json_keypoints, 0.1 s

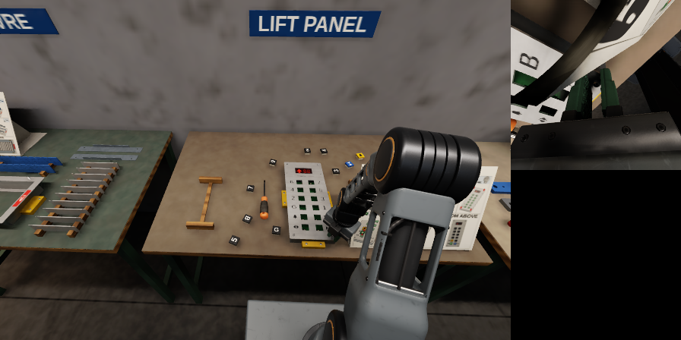R 410 -88 52, 1 0 -100, -73 -69 -1, 15. Base. Camera 21 170 758, 70 3 -72, 4 -100 0
{"arm": {"points": [409.5, -88.6, 172.3, 422.8, -76.4, 52.4, 397.6, -100.2, 52.2]}, "base": [0.0, 0.0, 0.000]}

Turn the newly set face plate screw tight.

{"arm": {"points": [409.7, -89.1, 172.3, 416.1, -72.2, 52.4, 404.3, -104.8, 52.2]}}
